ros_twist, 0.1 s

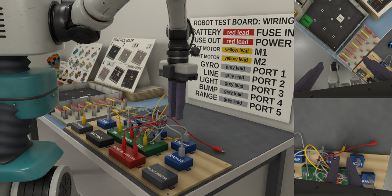R 114 -502 99, -1 1 -100, -80 -60 0, 21. L 439 -43 330, 0 0 -100, 0 -100 0, 128. Base. Camera -709 -447 364, 97 4 -25, 4 -100 0

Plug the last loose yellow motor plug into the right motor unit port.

right_twist: {linear: {x: -0.005, y: 0.002, z: -0.117}, angular: {x: -0.31, y: -0.29, z: 0.17}}
right_gripper: {position: 0.025}
left_twist: {linear: {x: 0.000, y: 0.000, z: 0.000}, angular: {x: 0.00, y: 0.00, z: 0.00}}
left_gripper: {position: 0.128}
cmd_vel: {linear: {x: 0.000, y: 0.000}, angular: {z: 0.00}}
